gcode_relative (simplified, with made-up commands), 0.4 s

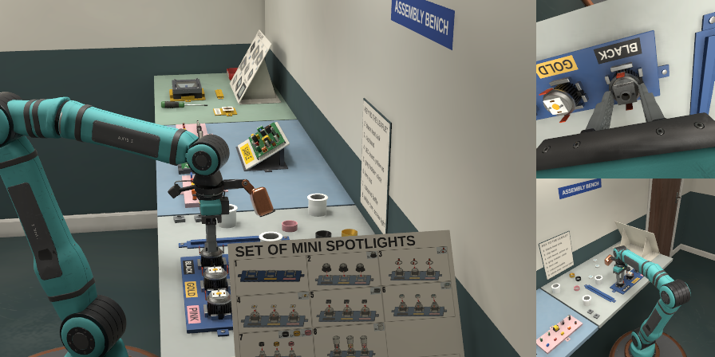R 360 -159 71, 0 0 -100, 8 100 0, 40. Base. Camera 118 -1952 858, 20 92 -33, 98 -21 -1

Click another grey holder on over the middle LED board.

G91 G1 X-0.5 Y0.6 Z10.5 A0.0 B0.0 C0.0 S39.9
